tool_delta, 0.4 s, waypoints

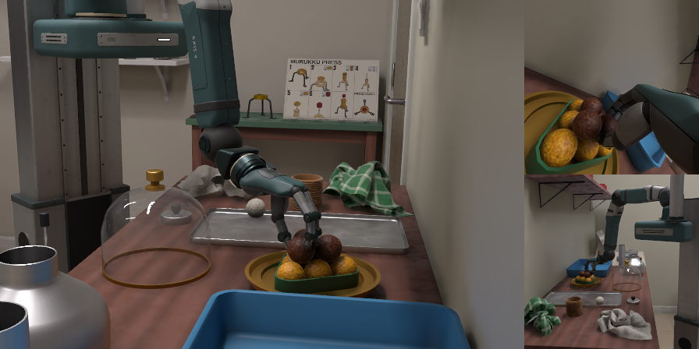R 68 330 989, 29 90 -33, 59 -44 -68, 36, tips 14 20 124, 21 71 126, 4 72 126. Camera 419, 0 22 98, 100 -1 0

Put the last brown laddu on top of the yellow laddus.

R500500500500500500501t500499500i500501500m500501500
